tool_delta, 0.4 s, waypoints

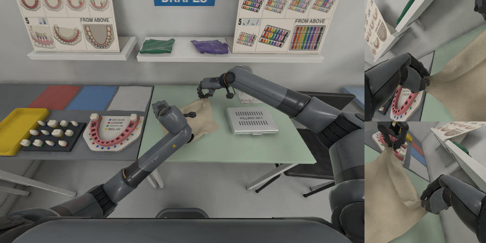R 113 479 544, -12 97 19, -90 -19 40, 0, tips 17 43 121, 24 56 124, 6 55 123, -14 43 57. L -89 490 413, -14 96 24, 42 28 -86, 0, tips 17 -42 121, 24 -58 124, 6 -57 123, -14 -43 57. Base. Head 0 52. Camera 1421, 0 79 61, 100 0 0

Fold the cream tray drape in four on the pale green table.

R486522535503503502500t501510496i499493498m500496498r500500500 L498476538495501498500t501490496i499507497m500505497r500501501 B500500500 E501500
